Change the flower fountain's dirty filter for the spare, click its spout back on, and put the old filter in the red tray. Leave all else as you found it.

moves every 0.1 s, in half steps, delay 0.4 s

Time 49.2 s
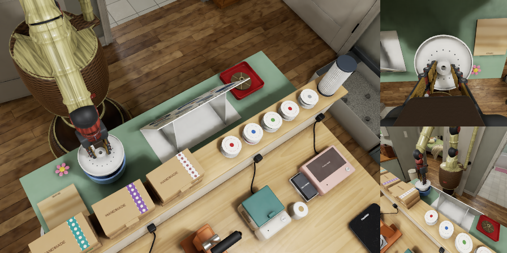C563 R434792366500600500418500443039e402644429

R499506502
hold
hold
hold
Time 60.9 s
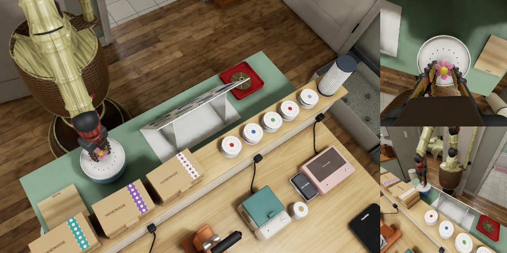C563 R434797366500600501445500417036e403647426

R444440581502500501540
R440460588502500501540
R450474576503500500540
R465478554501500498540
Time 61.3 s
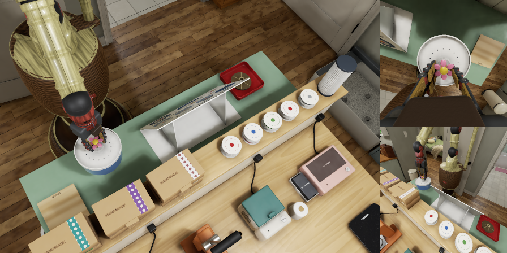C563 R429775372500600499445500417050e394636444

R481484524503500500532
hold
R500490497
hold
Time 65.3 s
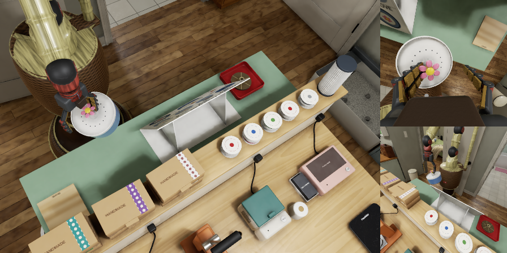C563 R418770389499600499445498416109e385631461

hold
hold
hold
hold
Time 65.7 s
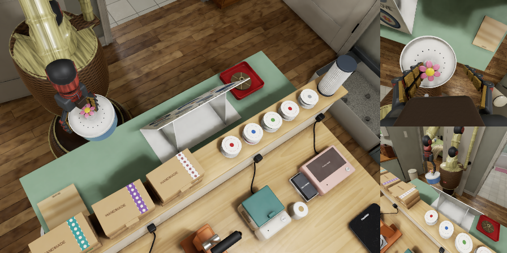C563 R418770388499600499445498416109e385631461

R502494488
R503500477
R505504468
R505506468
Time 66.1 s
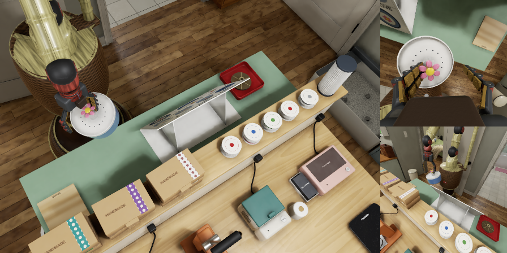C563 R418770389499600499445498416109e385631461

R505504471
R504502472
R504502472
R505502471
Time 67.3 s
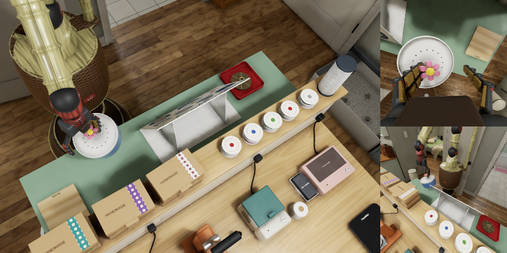C563 R422779369499600499445498416109e393637441

R506506479
R504506482
R502506484
R502506484
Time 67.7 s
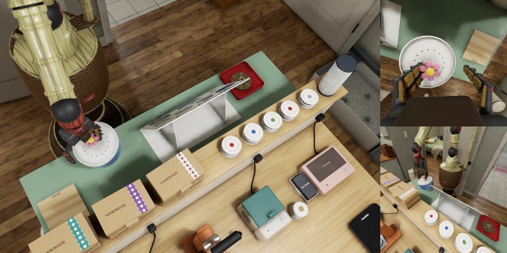C563 R424782363499600499445498416108e395640434

R504506485
R504508485
R503510487
R503510487
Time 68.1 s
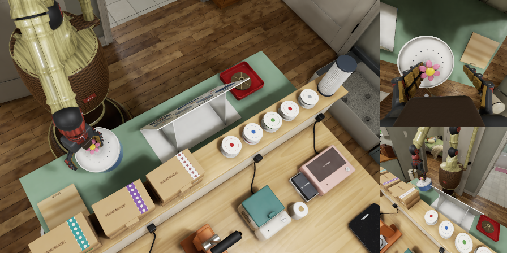C563 R424785359499600499445498416109e396642431

R503508487
R503506490
R501500496
hold
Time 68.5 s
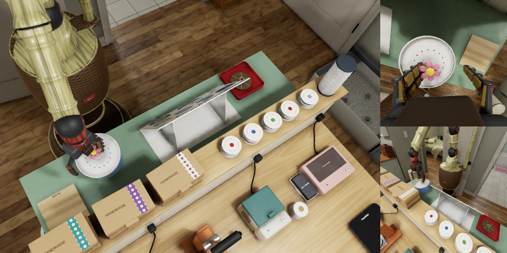C563 R425790356499600499445498416109e398645426

hold
hold
hold
hold
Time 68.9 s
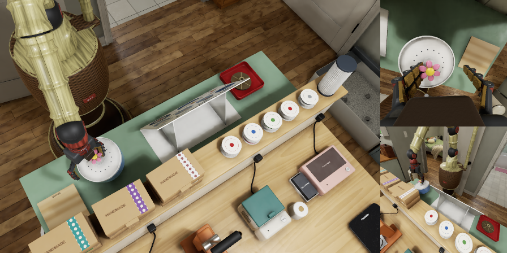C563 R426793353499600499445498416108e399647423

hold
hold
hold
hold
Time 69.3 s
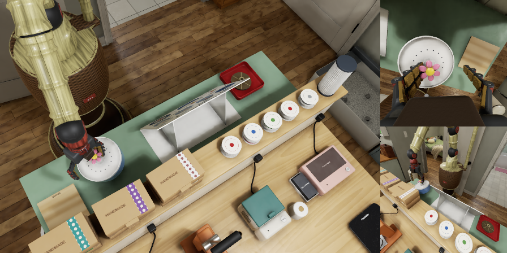C563 R425793354499600499445498416109e399647423

hold
hold
hold
hold
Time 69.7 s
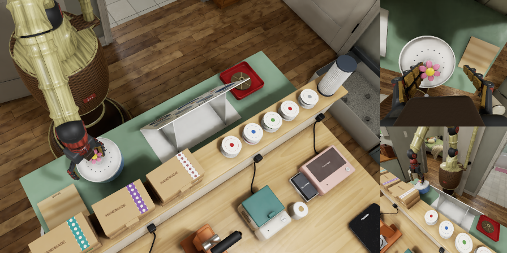C563 R426793353499600499445498416108e399647423

hold
hold
hold
hold
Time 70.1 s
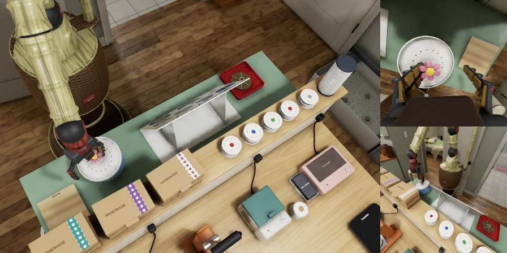C563 R426793353499600499445498416109e399647423

R500490503
R500494503
R500498503
R500500503
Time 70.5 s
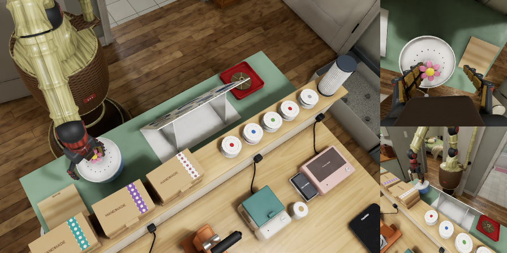C563 R426793353499600499445498416108e399647423

R500498503
R500498503
R499500504
R499500504
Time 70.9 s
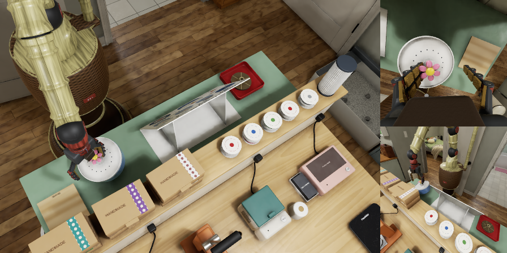C563 R426794353499600499445498416109e399648422

R501500506
R502498507
R503498510
R504500508
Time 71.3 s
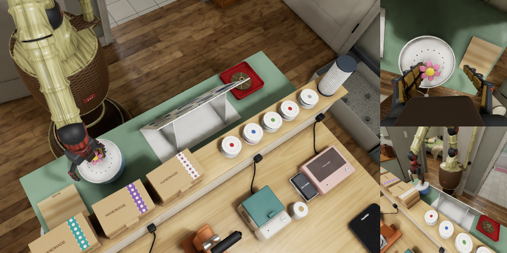C563 R426796354499600499445498416109e400649421

R502500507
R502500507
R501502508
R503502510
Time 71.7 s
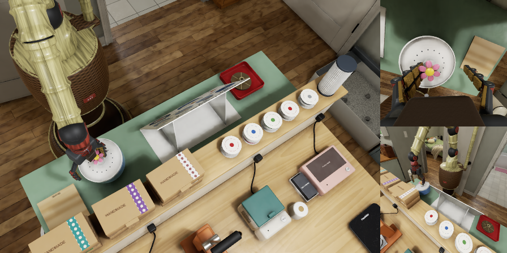C563 R426797355499600499445499416110e400649420

R503504510
R501504508
R501504508
R501504508
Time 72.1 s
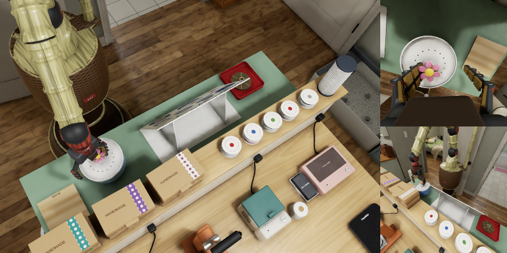C563 R427799356499600500445499416110e401650420

R501504508
R499504507
R499504507
hold
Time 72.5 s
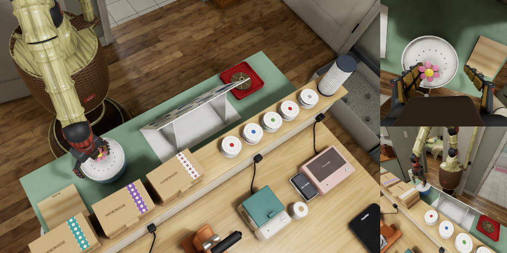C563 R428800358500600500445499416111e402650420

hold
hold
R498500503
R499500507
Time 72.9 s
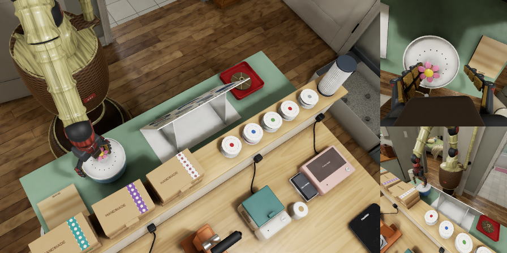C563 R429801359500600500445500416111e402650420

R500500510
R501498511
R503498512501500498500
R504498514
R504498514
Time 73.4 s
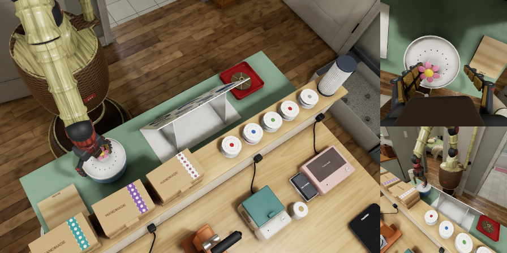C563 R430802360500600500445499416110e403651421

R506498512
R504498511
R504498511
R504498511
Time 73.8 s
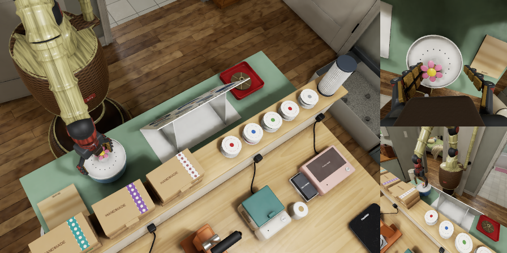C563 R431802362500600500445500416110e403650422

R506496512
R504496511
hold
hold
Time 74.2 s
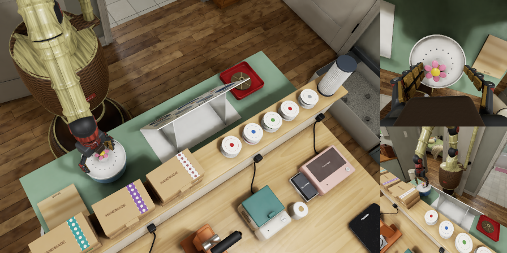C563 R432802364500600500445500416110e403650422

hold
R499474502
R499450502
R499430502
R498426503
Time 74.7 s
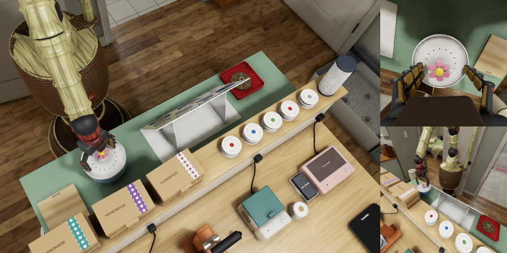C563 R433802365500600500445500416110e404650423

R496414505
R493404509
R475412534
R456432562
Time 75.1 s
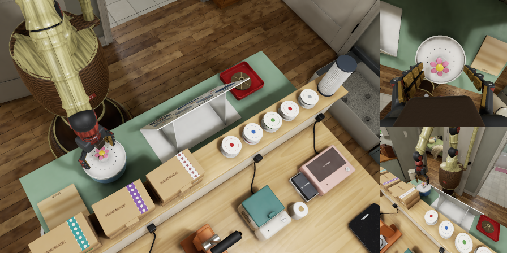C563 R433794365500600500445500416110e401645428

R441458584
R440474588
R450486573
R465490551
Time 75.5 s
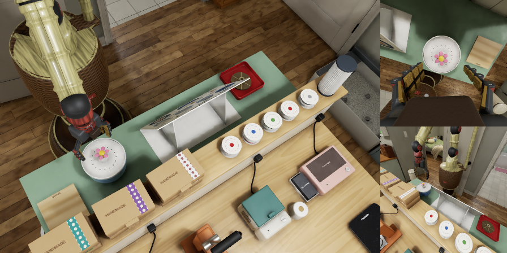C563 R429774370500600500445500416110e393635445

R480496525
R493500509
hold
hold
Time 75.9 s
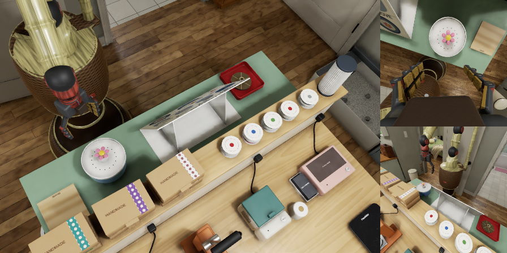C563 R419769384501600499445500416110e386631457

hold
hold
R496496502
R496496502
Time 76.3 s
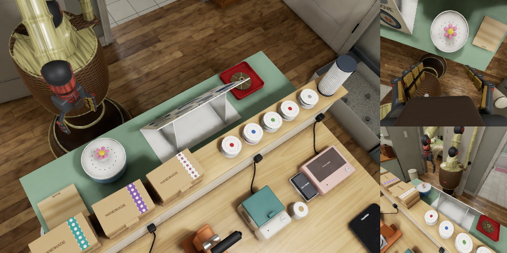C563 R417769387500600500445500416110e385631460

hold
hold
hold
hold
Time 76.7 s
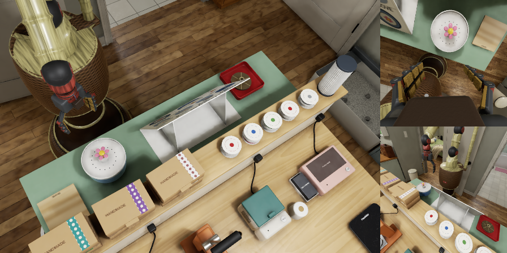C563 R417769388500600500445500416110e385631460

hold
hold
hold
hold
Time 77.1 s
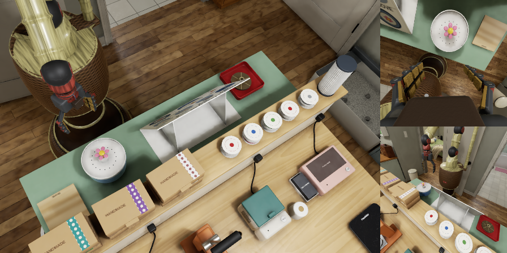C563 R417769388500600500445500416110e385631460

hold
hold
hold
hold
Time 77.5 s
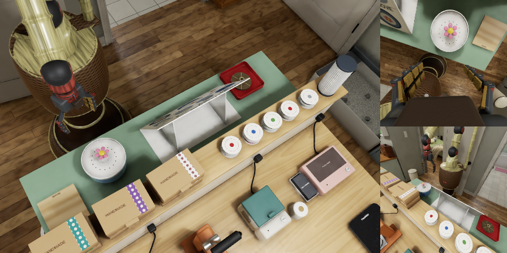C563 R417769388500600500445500416110e385631460

done
